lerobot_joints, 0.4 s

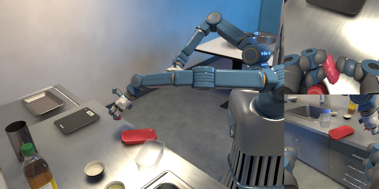R joints 48 46 45 113 49 34 -43, 499 -65 162, 29 92 -26, 95 -31 0, 110, tips 0 -67 116, 15 66 117, -15 66 117. L joints 7 75 37 46 89 -46 -64, 786 127 86, 65 12 -75, -19 -93 -31, 12, tips 0 18 106, 15 -16 108, -15 -17 109. Torso joints 227. Camera 477 1164 751, 14 -87 -47, -99 -10 -10
{"right_j1.pos": 47.8, "right_j2.pos": 46.0, "right_j3.pos": 45.1, "right_j4.pos": 112.7, "right_j5.pos": 48.7, "right_j6.pos": 33.8, "right_j7.pos": -43.0, "right_grip.pos": 96, "right_thumb_x.pos": 0.0, "right_thumb_y.pos": -67.3, "right_thumb_z.pos": 116.0, "right_index_x.pos": 15.3, "right_index_y.pos": 65.6, "right_index_z.pos": 117.4, "right_middle_x.pos": -15.1, "right_middle_y.pos": 65.8, "right_middle_z.pos": 117.3, "left_j1.pos": 6.8, "left_j2.pos": 74.5, "left_j3.pos": 37.0, "left_j4.pos": 46.0, "left_j5.pos": 88.5, "left_j6.pos": -46.4, "left_j7.pos": -63.9, "left_grip.pos": 10, "left_thumb_x.pos": 0.0, "left_thumb_y.pos": 17.7, "left_thumb_z.pos": 106.4, "left_index_x.pos": 15.3, "left_index_y.pos": -16.4, "left_index_z.pos": 108.2, "left_middle_x.pos": -15.4, "left_middle_y.pos": -17.5, "left_middle_z.pos": 108.8, "t1.pos": 226.7}

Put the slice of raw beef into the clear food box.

{"right_j1.pos": 47.7, "right_j2.pos": 46.0, "right_j3.pos": 45.1, "right_j4.pos": 112.7, "right_j5.pos": 48.7, "right_j6.pos": 33.8, "right_j7.pos": -43.0, "right_grip.pos": 96, "right_thumb_x.pos": 0.0, "right_thumb_y.pos": -67.2, "right_thumb_z.pos": 116.1, "right_index_x.pos": 15.3, "right_index_y.pos": 65.5, "right_index_z.pos": 117.5, "right_middle_x.pos": -15.0, "right_middle_y.pos": 65.7, "right_middle_z.pos": 117.2, "left_j1.pos": 10.1, "left_j2.pos": 68.6, "left_j3.pos": 39.5, "left_j4.pos": 51.9, "left_j5.pos": 92.2, "left_j6.pos": -49.1, "left_j7.pos": -66.3, "left_grip.pos": 9, "left_thumb_x.pos": 0.0, "left_thumb_y.pos": 16.6, "left_thumb_z.pos": 106.4, "left_index_x.pos": 15.3, "left_index_y.pos": -16.0, "left_index_z.pos": 108.2, "left_middle_x.pos": -15.4, "left_middle_y.pos": -15.5, "left_middle_z.pos": 107.7, "t1.pos": 226.6}
